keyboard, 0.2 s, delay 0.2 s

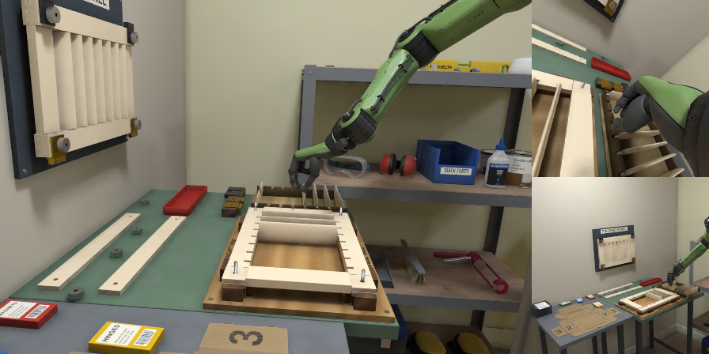R 104 273 1054, -17 98 9, -82 -19 53, 8, tips 15 35 124, 24 59 125, 6 58 125, -10 40 66. Base. Camera 364, 1 23 97, 100 -4 0

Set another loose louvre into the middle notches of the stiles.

> d2 f1 w35 i1 q7 l4 x1
